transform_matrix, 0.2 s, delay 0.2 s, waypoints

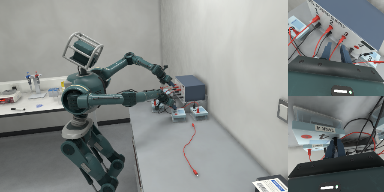R 617 158 77, 50 51 -70, -70 71 1, 11. L 601 328 197, 52 46 -71, 67 -75 1, 30. Base. Camera 625 -1452 765, -13 93 -34, 99 12 -6
right matrix: -0.501 -0.705 0.502 0.617 -0.487 0.709 0.509 0.158 -0.715 0.011 -0.699 0.077; gripper: 0.011
left matrix: 0.530 0.666 0.524 0.601 0.479 -0.745 0.463 0.328 0.700 0.005 -0.715 0.197; gripper: 0.030
base: 0.000 0.000 0.000

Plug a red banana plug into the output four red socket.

right matrix: -0.500 -0.705 0.504 0.617 -0.487 0.710 0.510 0.158 -0.716 0.010 -0.698 0.078; gripper: 0.025
left matrix: 0.530 0.666 0.524 0.601 0.479 -0.746 0.464 0.328 0.700 0.005 -0.714 0.197
